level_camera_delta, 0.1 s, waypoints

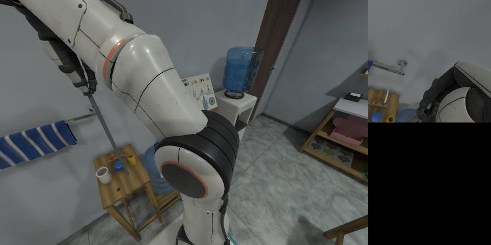R -317 144 389, 1 100 -1, -26 1 97, 5, tips 22 52 177, 34 82 179, 8 75 178, -15 61 79, -31 59 72. Base. Camera 698, 0 59 80, 100 0 0

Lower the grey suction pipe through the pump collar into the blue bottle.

R531495554501501500495t503511497i499491497m501499498r500500499l501499501 B500500500
